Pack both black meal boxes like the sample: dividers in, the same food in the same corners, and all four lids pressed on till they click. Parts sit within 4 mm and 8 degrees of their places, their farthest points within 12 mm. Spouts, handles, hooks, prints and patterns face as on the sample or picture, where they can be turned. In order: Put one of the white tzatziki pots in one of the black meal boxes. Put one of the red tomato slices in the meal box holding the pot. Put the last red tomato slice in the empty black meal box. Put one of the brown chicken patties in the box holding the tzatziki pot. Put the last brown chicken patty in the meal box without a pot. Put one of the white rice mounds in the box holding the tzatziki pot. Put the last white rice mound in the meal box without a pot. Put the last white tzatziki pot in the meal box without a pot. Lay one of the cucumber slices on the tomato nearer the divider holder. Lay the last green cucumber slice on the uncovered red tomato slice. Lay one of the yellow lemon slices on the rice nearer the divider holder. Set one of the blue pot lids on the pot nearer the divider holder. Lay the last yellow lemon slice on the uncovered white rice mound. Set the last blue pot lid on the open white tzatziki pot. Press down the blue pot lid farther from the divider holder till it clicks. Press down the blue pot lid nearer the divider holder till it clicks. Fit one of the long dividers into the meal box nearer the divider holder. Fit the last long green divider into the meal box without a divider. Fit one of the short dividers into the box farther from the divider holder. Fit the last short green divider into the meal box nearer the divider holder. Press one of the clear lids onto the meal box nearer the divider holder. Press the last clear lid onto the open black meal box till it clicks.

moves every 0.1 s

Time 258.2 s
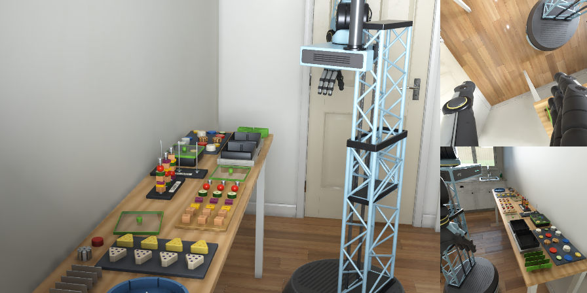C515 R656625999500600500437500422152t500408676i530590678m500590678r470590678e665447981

hold
hold
hold
hold
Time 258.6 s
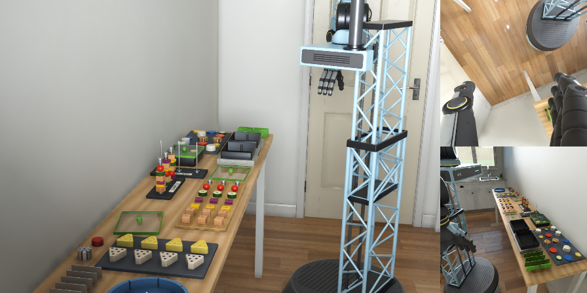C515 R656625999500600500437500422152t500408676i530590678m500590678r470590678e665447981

hold
hold
hold
hold
Re501501497
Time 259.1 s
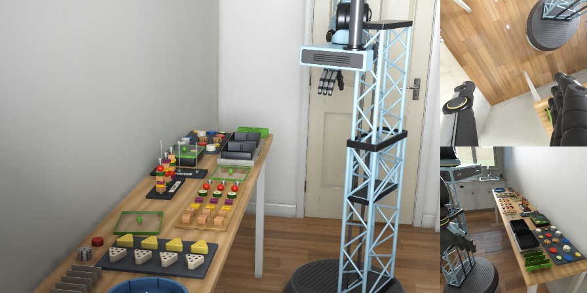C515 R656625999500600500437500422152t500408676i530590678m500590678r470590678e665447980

R500499500
Re501501495
Re501501495
Re501503494
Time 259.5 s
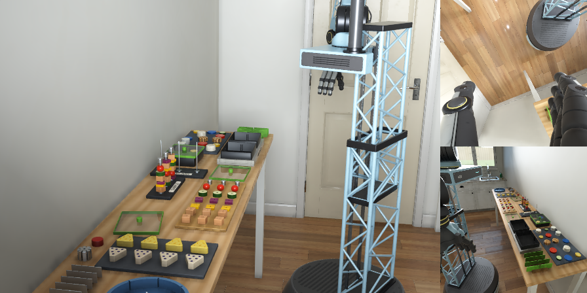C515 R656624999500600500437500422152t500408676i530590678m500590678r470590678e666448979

Re502502494
Re502503493
Re502503492
Re502504491
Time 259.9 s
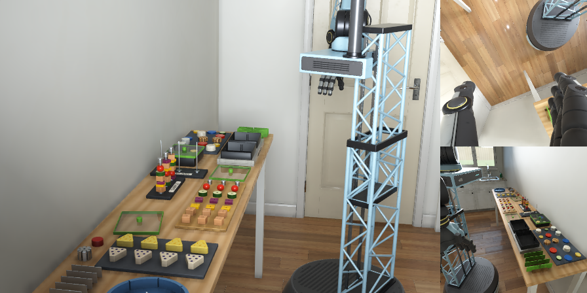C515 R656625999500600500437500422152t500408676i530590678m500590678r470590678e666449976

Re502504491
Re502504490
R500499500e502505489
Re502506488
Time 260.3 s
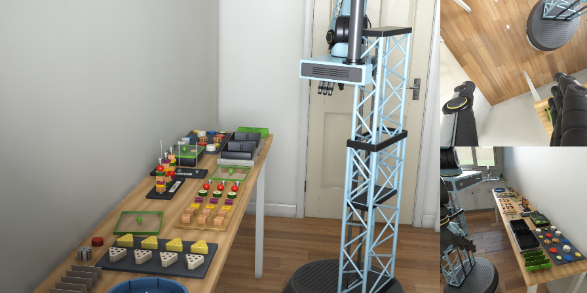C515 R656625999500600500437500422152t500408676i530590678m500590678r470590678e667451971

Re502506488
Re502506488
Re502507487
Re502508486
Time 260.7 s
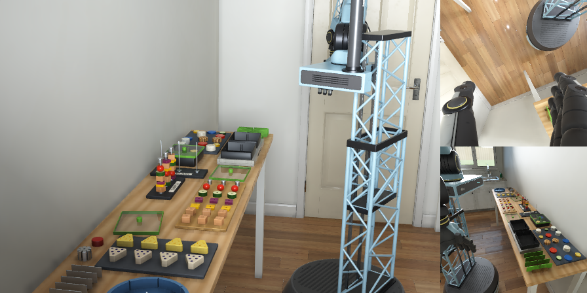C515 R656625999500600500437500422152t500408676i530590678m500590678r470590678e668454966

Re502508485
Re501509485
Re501509485
Re501509485
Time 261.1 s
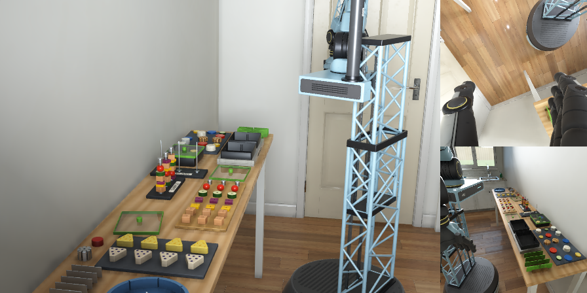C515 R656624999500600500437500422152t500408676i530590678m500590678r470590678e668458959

Re500510485
Re500510485
Re500510485
R500499500e499510485
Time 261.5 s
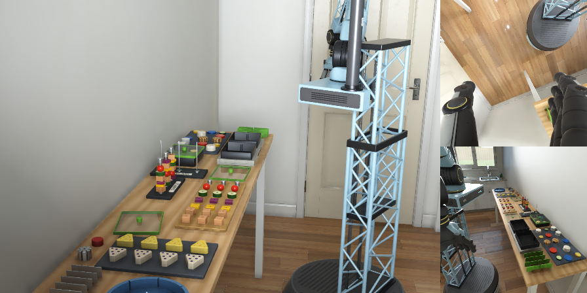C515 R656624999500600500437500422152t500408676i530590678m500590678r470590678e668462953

Re499511486
Re499511486
Re498512486
R500500500e498512486
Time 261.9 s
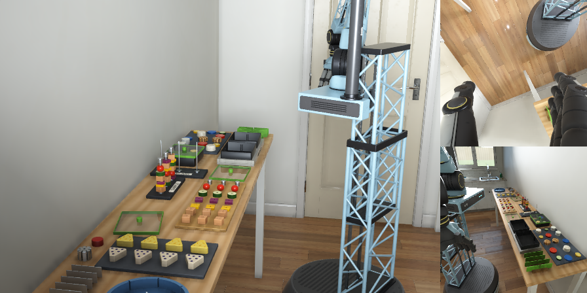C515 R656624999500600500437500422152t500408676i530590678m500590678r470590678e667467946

Re498512487
Re497512487
Re497513487
Re497513487
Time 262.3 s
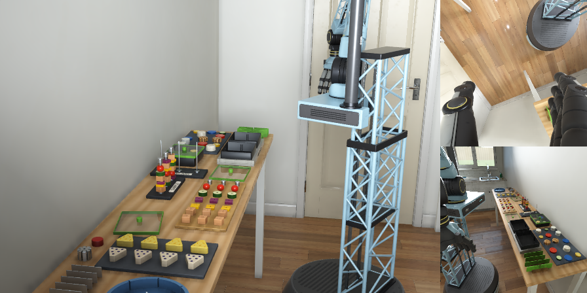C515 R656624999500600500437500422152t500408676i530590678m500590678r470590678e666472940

Re497513487
Re497514487
Re496514487
Re496514488
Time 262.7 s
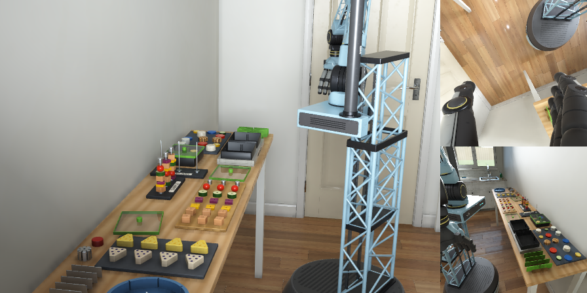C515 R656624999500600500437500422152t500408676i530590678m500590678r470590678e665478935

Re496514488
Re496515488
Re496515488
Re496515489
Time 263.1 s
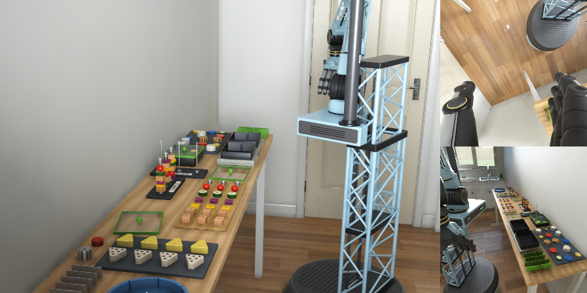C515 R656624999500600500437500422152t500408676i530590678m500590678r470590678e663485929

R500500500e496515489
Re496516489
Re495516489
Re495516490
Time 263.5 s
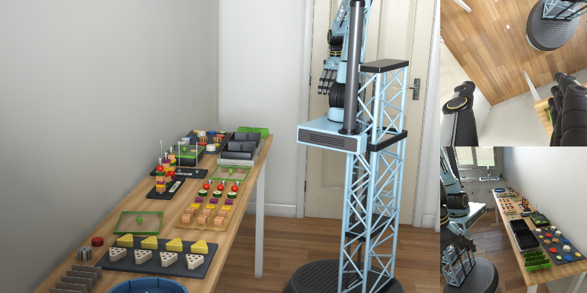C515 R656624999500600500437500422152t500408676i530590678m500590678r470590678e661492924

R500500500e496515491
Re497513493
Re497511494
R500501500e498510495
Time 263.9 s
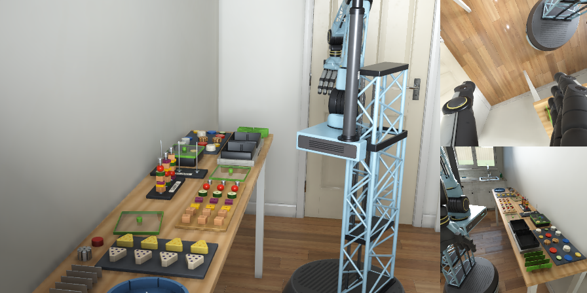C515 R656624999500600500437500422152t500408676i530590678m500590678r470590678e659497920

Re498510495
Re498509496
Re498508496
Re499507497
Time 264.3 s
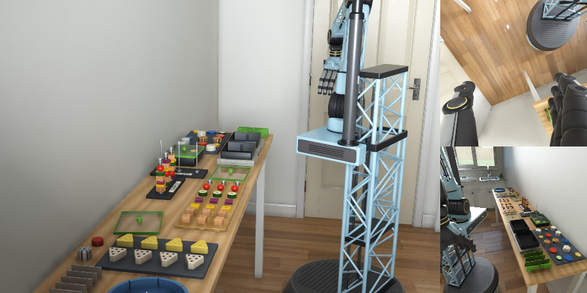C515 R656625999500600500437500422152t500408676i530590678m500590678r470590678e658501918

Re499506497
hold
Re499504498
hold
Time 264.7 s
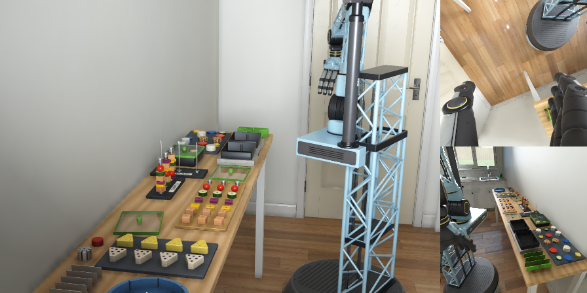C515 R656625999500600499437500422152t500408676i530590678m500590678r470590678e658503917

hold
hold
hold
R491501495500499500500
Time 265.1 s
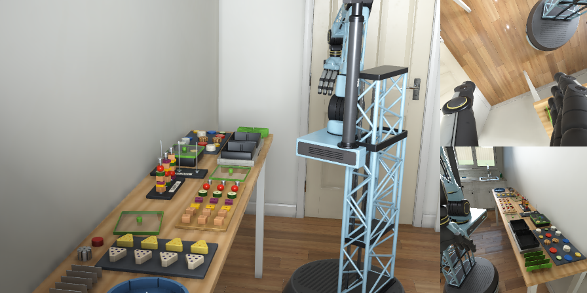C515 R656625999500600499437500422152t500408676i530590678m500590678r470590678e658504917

R480500489500498500500
R467500481500497500500
R458500476500496500500
R451500472500495500500
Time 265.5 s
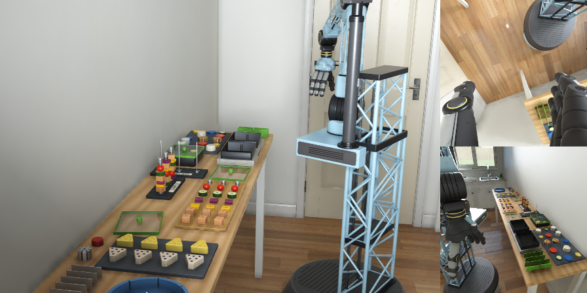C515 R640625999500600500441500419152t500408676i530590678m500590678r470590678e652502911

R447499470500495500500
R446499470500495501500
R447500470499495501500
R447500470499495501500
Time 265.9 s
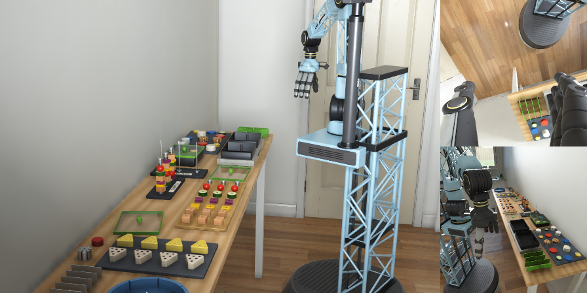C515 R617624998500600500447500415152t500408676i530590678m500590678r470590678e645499901

R447500470499495501500
R446500470500495501500
R446500470500495500500
R447499470499495500500
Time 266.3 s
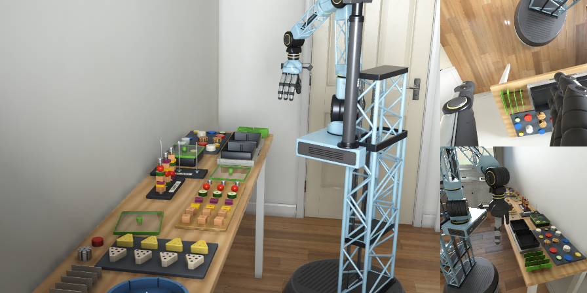C515 R594624985501600500454501411152t500408676i530590678m500590678r470590678e640499895

R447500470499495501500
R447500470499495501500
R446500470499495501500
R446500471500495501500
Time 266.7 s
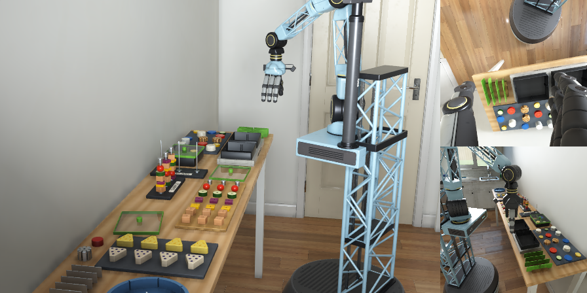C515 R570624971501600500460501408152t500408676i530590678m500590678r470590678e638499895

R446500470500495501500
R447499470499495501500e497505521
R447499471499495501500e496506527
R447500471499495501500
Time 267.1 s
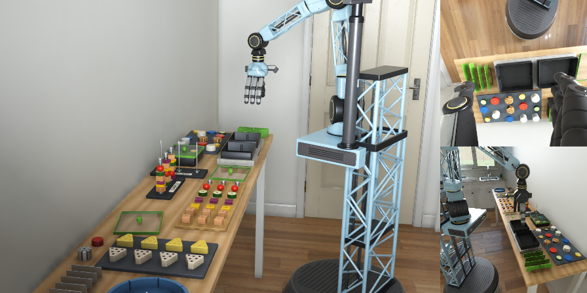C515 R547624958501600500467501405152t500408676i530590678m500590678r470590678e635501904

R446500470499495501500
R446500470500495501500
R447500471500495501500
R447500470499495501500
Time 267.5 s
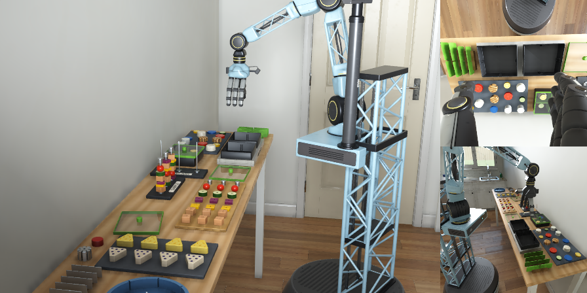C515 R524624945501600500475500403152t500408676i530590678m500590678r470590678e627505918

R447500470499495501500
R451499472500496501500
R456499475500496502500
R467500481500497501500
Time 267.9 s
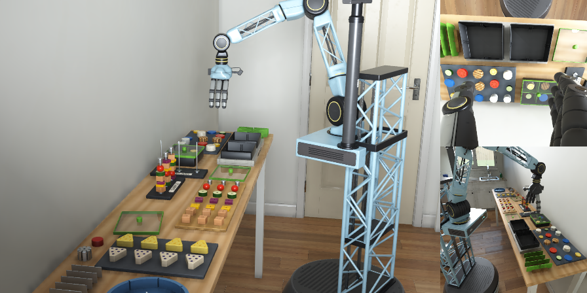C515 R503624933501600500481500402152t500408676i530590678m500590678r470590678e612511928

R478500488500498501500
R489500494
hold
hold
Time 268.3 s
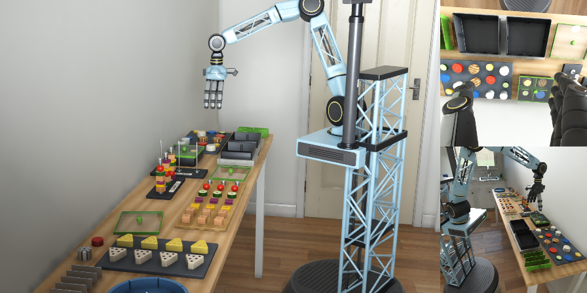C515 R499624930500600500482500402152t500408676i530590678m500590678r470590678e607513929

hold
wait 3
Rt500507503i500496502m500496502r500496502
Rt500536512i500481508m500481508r500481508
Rt500577511i500454512m500454512r500454512
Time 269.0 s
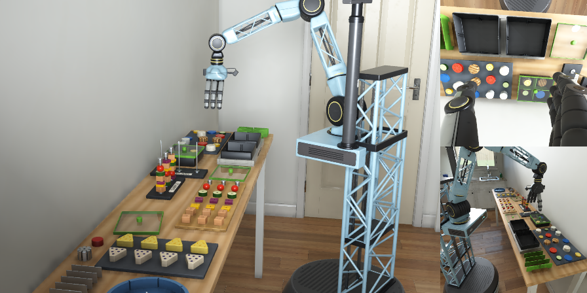C515 R499624930500600500482500402145t500417680i530585681m500585681r470585681e607513929

Rt500609493i500440510m500440510r500440510
Rt500607472i500446504m500446504r500446504
hold
Rt500538477
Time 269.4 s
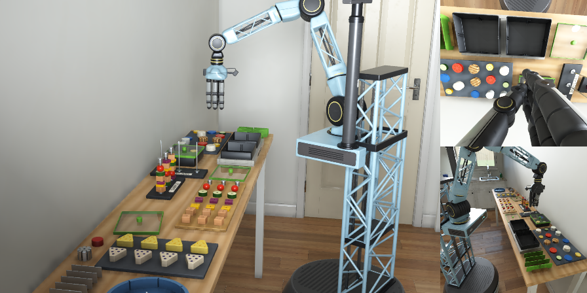C515 R499624930500600500482500402000t500520676i530522691m500536692r470522691e607513929

Rt500525484i500489498m500483499r500489498
Rt500521485m500482499
Rt500493502i500512500r500512500
Rt500485505i500512501r500512501
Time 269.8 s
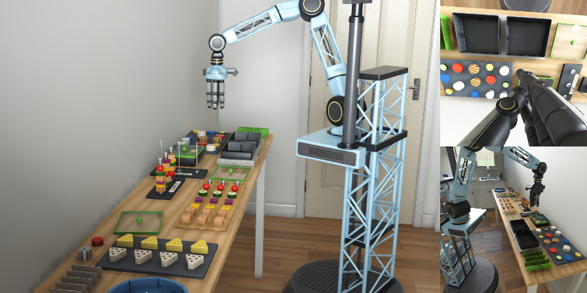C515 R499624930500600500482500402000t500519677i530515689m500537692r470515689e607513929

Rt500482505i500516501r500516501
Rt500479505i500526501m500488499r500526501
Rt500479504i500529500r500529500
Rt500479503i500529499r500529499
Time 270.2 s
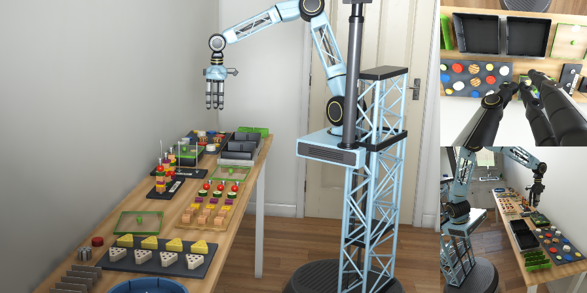C515 R499624930500600500482500402002t500496683i530544691m500521691r470544691e607513929

Rt500479502i500528496r500528496
Rt500479501i500523495r500523495
Rt500479499i500518495r500518495
Rt500479498i500517494r500517494
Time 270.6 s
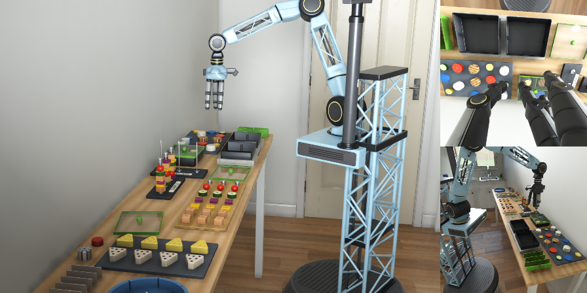C515 R499624930500600500482500402025t500471685i530574686m500520691r470574686e607513929

Rt500482496i500519493r500519493
Rt500485494i500519491r500519491
Rt500483493i500519490r500519490
R500499500t500482494i500519489r500519489
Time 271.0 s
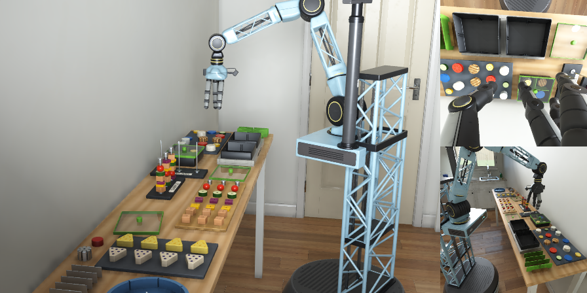C515 R499624930500600500482500402045t500451680i530596677m500520691r470596677e607513929

Ri500521486r500521486e502505502
R500499500i500520485r500520485e504510500
Ri500517486r500517486e504512497
Ri500511491r500511491e504512496
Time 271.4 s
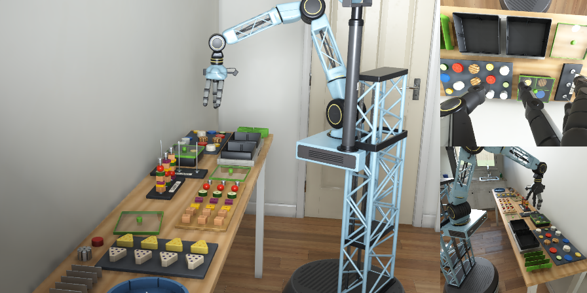C515 R499624931500600500482500402058t500438676i530621660m500520691r470621660e609517929

R501500500e503511497
Re502508498
R500500500
hold
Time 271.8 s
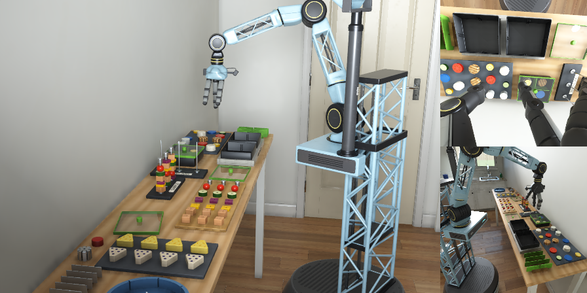C515 R499624931500600500482500402059t500438676i530626655m500520691r470626655e610520928

hold
hold
hold
R494506506499500500500
R486514513498502501500
